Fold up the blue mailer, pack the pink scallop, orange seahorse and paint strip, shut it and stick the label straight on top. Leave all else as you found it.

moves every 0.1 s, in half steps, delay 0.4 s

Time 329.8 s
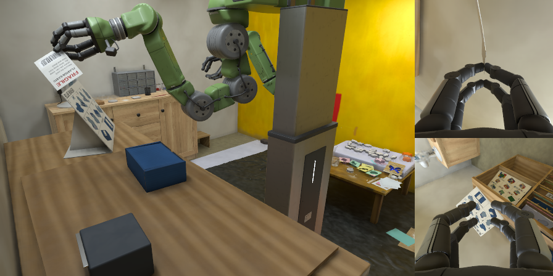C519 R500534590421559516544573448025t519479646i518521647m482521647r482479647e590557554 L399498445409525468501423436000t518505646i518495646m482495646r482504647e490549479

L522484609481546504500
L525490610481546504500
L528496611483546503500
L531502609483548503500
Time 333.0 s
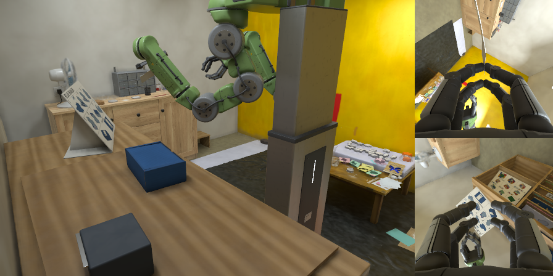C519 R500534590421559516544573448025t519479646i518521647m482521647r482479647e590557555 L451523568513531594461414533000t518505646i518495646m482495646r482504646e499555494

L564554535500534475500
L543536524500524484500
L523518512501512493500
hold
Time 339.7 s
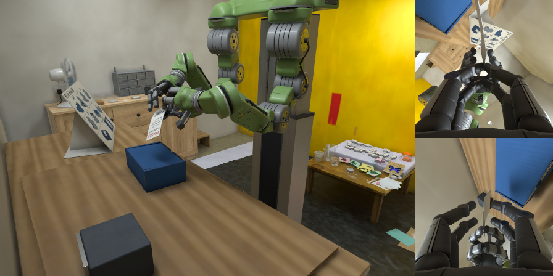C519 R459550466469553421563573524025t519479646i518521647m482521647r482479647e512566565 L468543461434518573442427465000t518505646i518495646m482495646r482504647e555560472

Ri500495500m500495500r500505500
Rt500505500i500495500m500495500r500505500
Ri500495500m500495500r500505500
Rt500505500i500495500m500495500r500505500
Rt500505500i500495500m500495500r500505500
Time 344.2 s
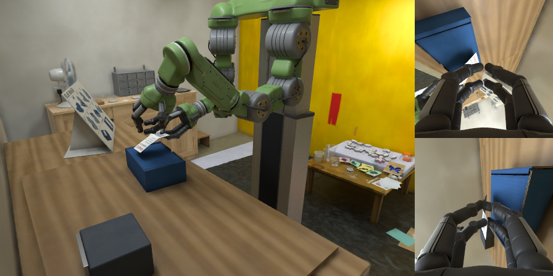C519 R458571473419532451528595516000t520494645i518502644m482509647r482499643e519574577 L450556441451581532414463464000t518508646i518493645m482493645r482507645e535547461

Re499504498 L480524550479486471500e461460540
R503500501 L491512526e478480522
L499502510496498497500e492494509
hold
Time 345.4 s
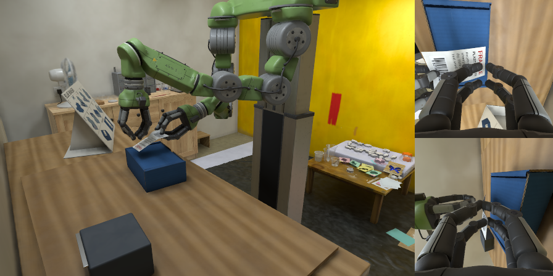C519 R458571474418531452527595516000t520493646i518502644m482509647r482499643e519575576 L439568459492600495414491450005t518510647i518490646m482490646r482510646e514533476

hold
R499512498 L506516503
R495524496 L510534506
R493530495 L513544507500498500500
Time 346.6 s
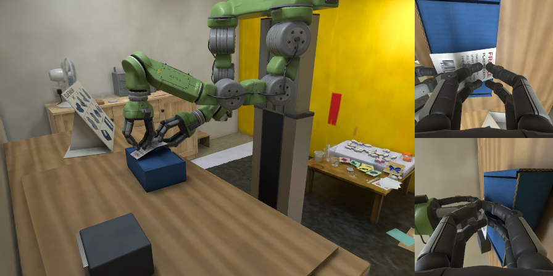C519 R456578472418532452527595516000t520493646i518502644m482509647r482499643e519576577 L441577459492600495414491449005t518510647i518490646m482490646r482510646e518540477

hold
R501498502
hold
L503500501
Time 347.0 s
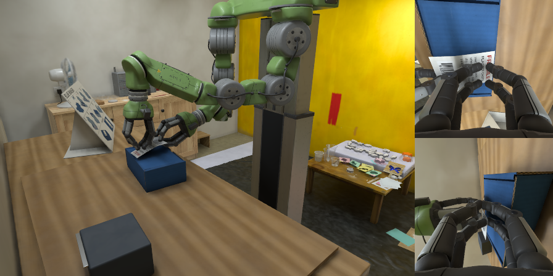C519 R456577474417531453527595515000t520493647i518502644m482509647r482499643e519576577 L441577459492600495414491449005t518510647i518490646m482490646r482510646e518539477

L503508501
L501518502
L501526502
L501530502
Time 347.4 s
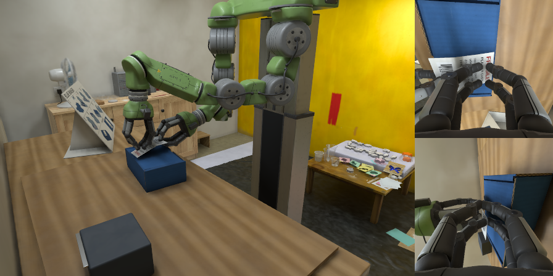C519 R456577474417531454527595515000t520493647i518502644m482509647r482499643e519576578 L441577459492600495414491449005t518510647i518490646m482490646r482510646e518539477

L503526501
L503520501
L503514501
Li500499501
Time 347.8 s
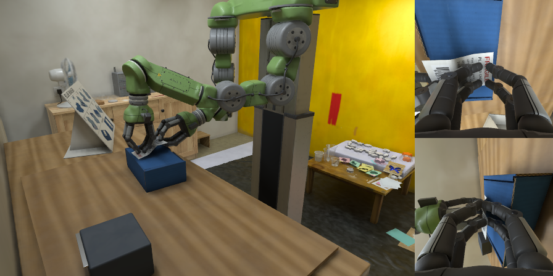C519 R456577474417531454527595515000t520492647i518503644m482509647r482499643e519576578 L441581459493600495414491449005t518510647i518490646m482490646r482510646e518541477

hold
R500500500
Li500498502m500498502
L502504499
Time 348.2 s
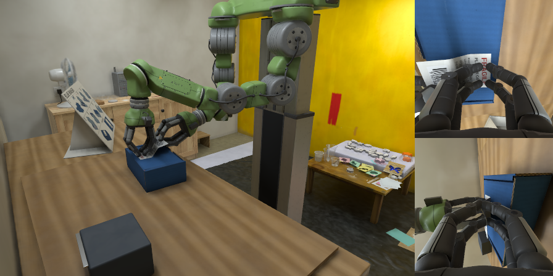C519 R456577474417531454527595515000t520492647i518502644m482510647r482499643e519576578 L441583460492600495414491450004t518511647i518491646m482491646r482510646e518543477

L502496499
L502486499i500497502m500497502
L503480501
R500498500500504500500 Li500499500m500499500
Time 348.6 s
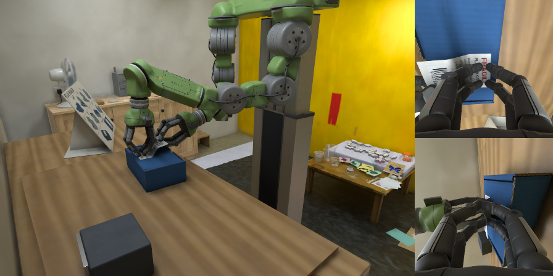C519 R456577474417531454527595515000t520492647i518502644m482509647r482499643e519576578 L441583460492600495414491450004t518511647i518491646m482491646r482510646e518543477

R498498497500506500500 L504492503i500501499m500501499
R498498497500506500500
L500500500
L500508500
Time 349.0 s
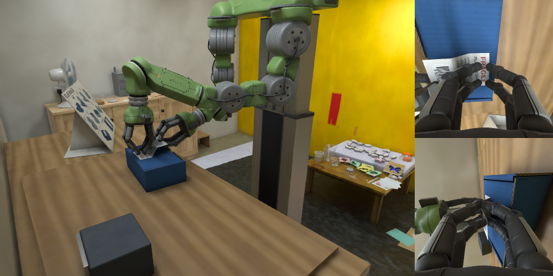C519 R456578474417531454527595515000t520492647i518502644m482509647r482499643e519576578 L441581459492600495414491449006t518511647i518489648m482489648r482510646e518542477

L503516501
L503520501
L503520501
L503514501
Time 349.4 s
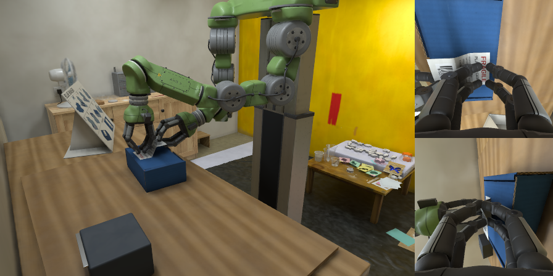C519 R455577474416531456528595514000t520492647i518502644m482509647r482499643e519576575 L441581459492600495414491449005t518511647i518490647m482490647r482510646e518541477

hold
L500514500m500498501
Li500498501
Lm500497502
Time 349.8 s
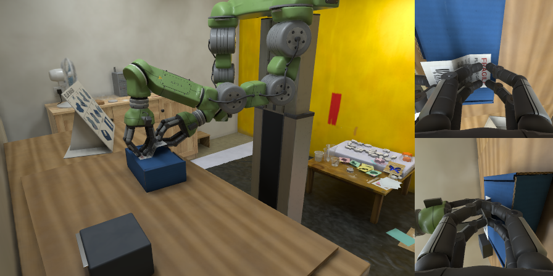C519 R456577474416531456528595514000t520492647i518502644m482509647r482499643e519576575 L441583459492600495414491449004t518511647i518491646m482491646r482510646e518543477

Li500498502
R499500498
R498502497 Lm500496502
hold
Rt498514493i500486493m500478489r500513494 Li500497502
Rt498516492i500484491m500476487r500515492
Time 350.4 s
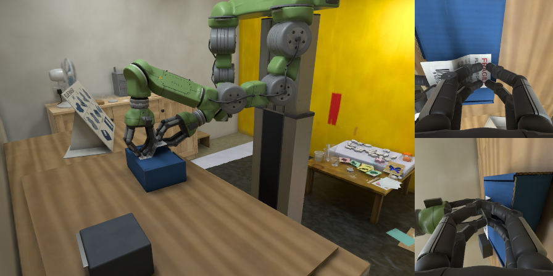C519 R456577474416531456528595514000t520492647i518502644m482509647r482499643e519576575 L441583459492600495414491449004t518510647i518491646m482491646r482510646e518543477

Rt499517490i500482489m500474485r500517490 Lm500495502
Rt499515492i500485491m500477487r500514492 Li500496502m500495503
R499496498t499502496i500500497m500492494r500499498
R499494498500498500500t499486500i500519502m500511499r500480503 Lm500494503
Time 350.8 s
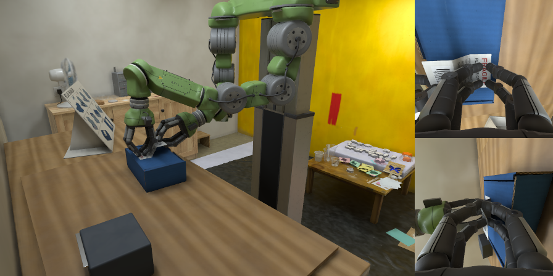C519 R456578474416531456528595514000t520492647i518502644m482509647r482499643e519576575 L441583459492600495414491449004t518510647i518491646m482491646r482510646e518543477

R500494500t499480500i500527503m500520500r500473504
R500494500500498500500t499480501m500523501r500473504 Li500496503
R500494500t499489500m500519500r500485501
R500494500500498500500t500497500m500513500r500494500 Lm500494503
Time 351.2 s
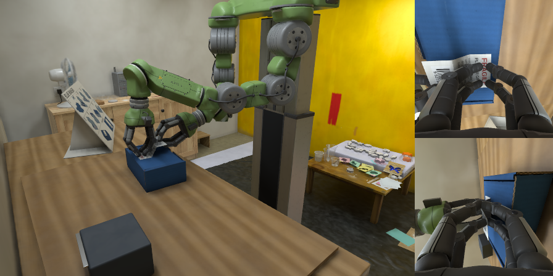C519 R455577474416531456528595514000t520491646i518502643m482509647r482499643e519576575 L441583459492600495414491450004t518510647i518491646m482491646r482510646e518543477

R501496502i500504501m500511500r500499500 Li500495502
R501496502500498500500i500502500 Lm500494503
R501496502 Lm500493503
R506496503503498501500m500506501
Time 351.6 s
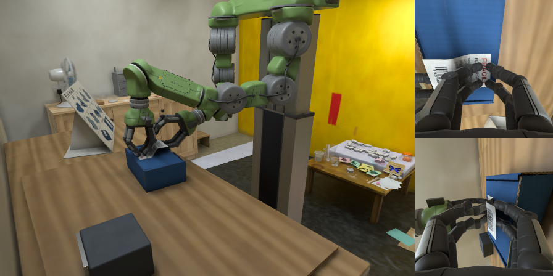C519 R455576474416531455527595514040t518470646i518526646m482527646r482472647e519576575 L441583459492600495414491449004t518510647i518490646m482491646r482510646e518543477

R518500511i500499500m500504501
R531502519m500502501
R543500524m500499500
R546496525m500495500
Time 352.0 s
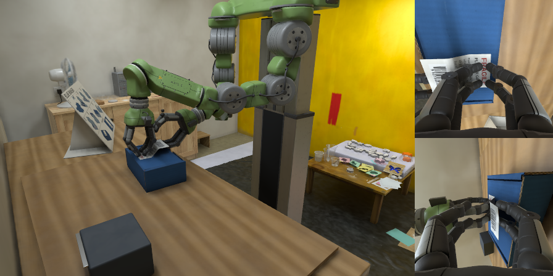C519 R455575474417531454527595514043t519471646i518530646m482533646r482471647e519575576 L441583459492600495414491449004t518510647i518490646m482490646r482510646e518543477

R542494525m500494500 Lm500493503
R530494517m500494500 Li500495503
R516496507
R504500503 Lm500492503
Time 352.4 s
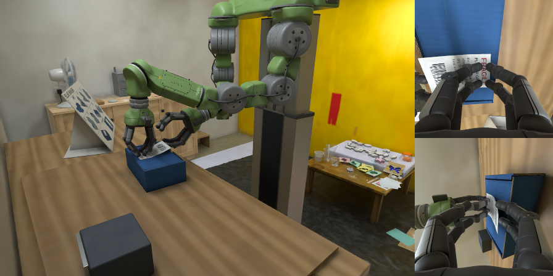C519 R461575477417531454527595516042t519471646i518529646m482536647r482471647e519575580 L441583459492600495414491449005t518510647i518490646m482490646r482510646e518543477

hold
hold
R493498516501500497500 L503504501
R485496534502500495500 L507492505i500494502
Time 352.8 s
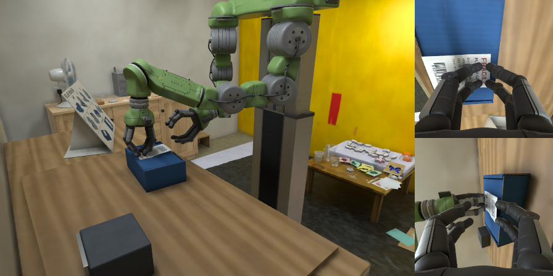C519 R468573481417531454527595516042t519471646i518529646m482530647r482471647e518575583 L441583459492600495414491449004t518510647i518490647m482490646r482510646e518543477

R472490564504500491500 L529490518i500494502
R465486589507500487500 L551492533i500498500
R464482603508500486500 L552500531i500503498m500504498
R464484599508500486500 L537510521i500504498m500506498
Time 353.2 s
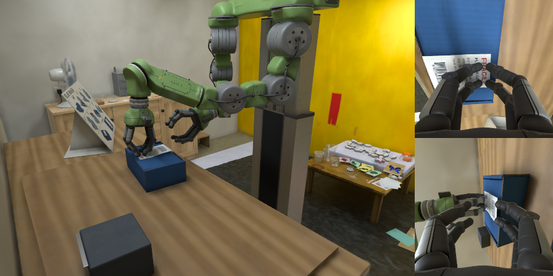C519 R467574482417532454528595516042t519471646i518529646m482529647r482471647e518574585 L441583459492600495414491449004t518510647i518490647m482490647r482510646e518543477

R470486577508502489500 L517518509m500506498
R477492549505502493500 L505520502
R488496523 L501518497i500501500
Li500501500m500501500
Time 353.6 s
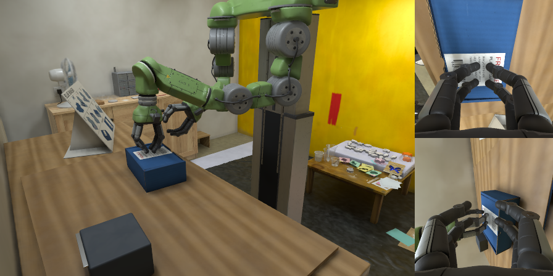C519 R460572498420541455536591520042t519471646i518529646m482529647r482471647e522570598 L448582464492600495414491449009t518511647i518486648m482483649r482510646e525544480

hold
hold
Li500500501
R498502497
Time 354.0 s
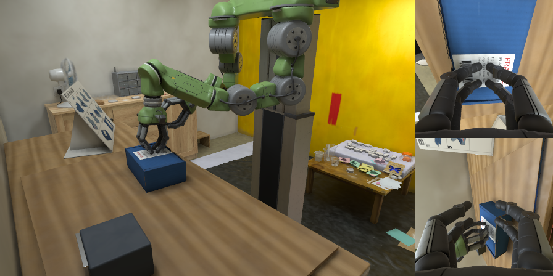C519 R456570510423547457541588523042t519471646i518529646m482529647r482471647e530566604 L451583465492600495414491450005t518511647i518489646m482489646r482510646e527546480

Lm500500501
hold
Li500500502m500500502
L498512497
L498502497
L502494499
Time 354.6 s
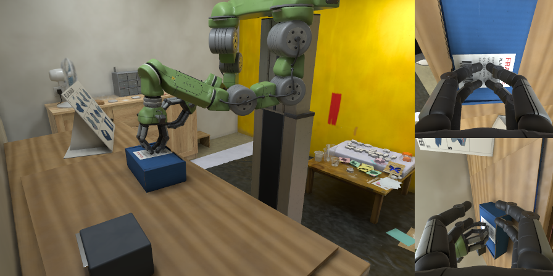C519 R456570510423547457541588523042t519471646i518529646m482529647r482471647e530566604 L451584465492600495414491449005t518511647i518490646m482490646r482510646e527546480

L522488511
L543488524
L544498526i500500499m500500499
L532508516
L516518507
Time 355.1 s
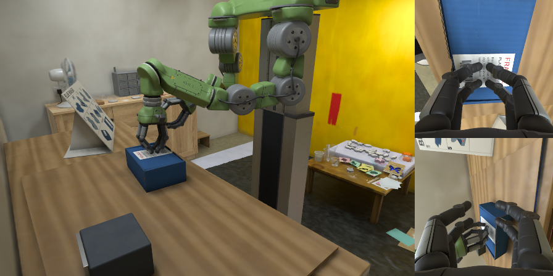C519 R456570510423547457541588523042t519471646i518529646m482529647r482471647e530566604 L451583465493600496414491449005t518511647i518490648m482490648r482510646e527545481

L504520503
L498514501
hold
hold
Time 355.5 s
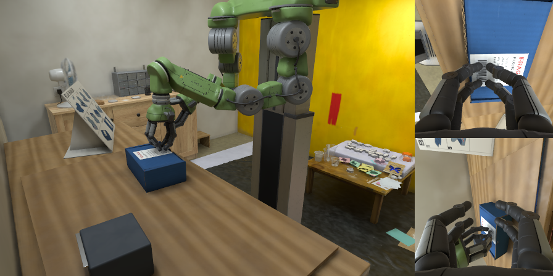C519 R456570510423547457541588523042t519471646i518529646m482529647r482471647e530566604 L458582469492600495414491449005t518511647i518490647m482490647r482510646e534547483

hold
Li500498501m500498501
R497500499
R497502499 Lm500498502
Li500498502
Lm500498502
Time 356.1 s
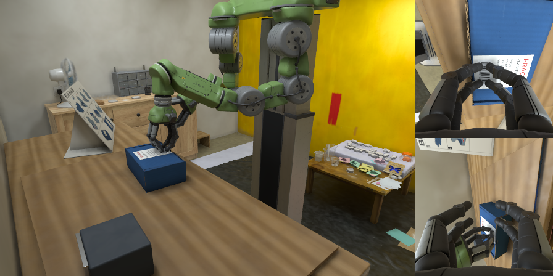C519 R456570510423547457541588523042t519471646i518529646m482529647r482471647e530566604 L459584470492600495414491449004t518511647i518491646m482491646r482510646e535547483

hold
Lm500497502
R495498503501500497500t500494500i500506500m500506500r500494500 L499508498t500506500i500491502m500491502r500506500
R489496509503500496500t500490500i500510500m500510500r500490500 L499498498t500511500i500483501m500483502r500511500
R481494520505500493500i500510500e520506482 L500488500t500516500i500475501m500475501r500516500
R474490531508500486500e528508468 L501476502t500517500i500470499m500469499r500518500
R473486534508500486500 L506458490497500506500t500518500i500481499r500519500
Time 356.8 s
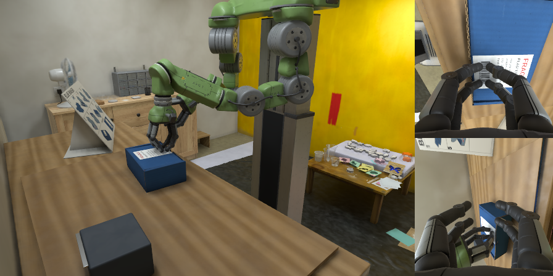C519 R456570510423547457541588523042t519471646i518529646m482529647r482471647e530566604 L459584470492600495414491449004t518510647i518490646m482491646r482510646e535547483

R481488527506500490500 L511442471491500517500i500491499m500489499r500514500
R491494517503500494500 L525444447488500520500i500499500m500499500
L538454421487500519500m500503501
L546466407488500516500
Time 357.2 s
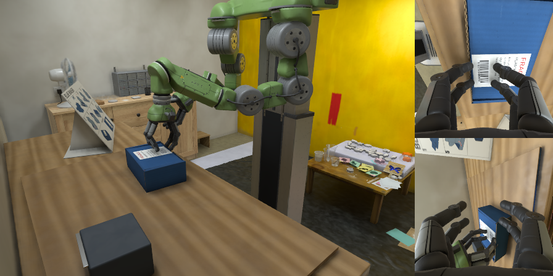C519 R452569513426553459546585526061t519461646i518538646m482538647r482462647e534567601 L458582469493600495414491449042t518526647i518469647m482469647r482525647e535546483

L547472405490500515500i500501500e530526481
Re501500502 L541476417492500514500m500501500
L530482439493500508500
L520488466496500505500
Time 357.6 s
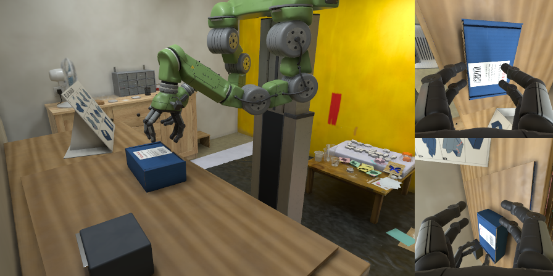C519 R449568517429558460551582528062t519461646i518539646m482539647r482461647e536567596 L462571459480597489416477451062t518538647i518460646m482459646r482538646e540546481

hold
L502498499
R501500502
hold
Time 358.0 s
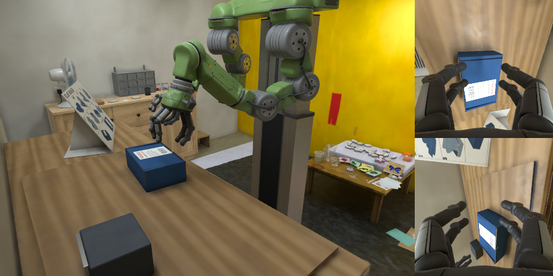C519 R449568517429558460550582528062t519461646i518539646m482539647r482461647e536567596 L469566442471594484419467452062t518539647i518461647m482461647r482539646e546550478

hold
L503500501
hold
hold
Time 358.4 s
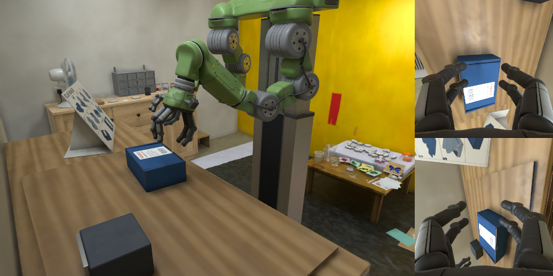C519 R449568517429558460550582528062t519461646i518539646m482539647r482461647e536567596 L470566440471594483419466453062t518539647i518461647m482461647r482539646e546550478

hold
hold
hold
hold
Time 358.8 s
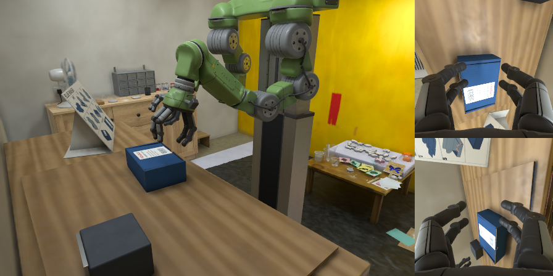C519 R449568517429558460550582528062t519461646i518539646m482539647r482461647e536567596 L470566440471594483419466453062t518539647i518461647m482461647r482539646e546551478

hold
hold
hold
hold
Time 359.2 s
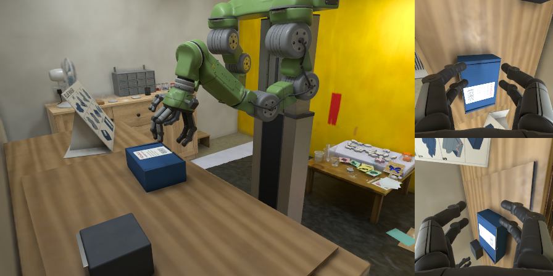C519 R449568517429558460551582528062t519461646i518539646m482539647r482461647e536567596 L470566440471594483419466452062t518539647i518461647m482461647r482539646e546551478

done
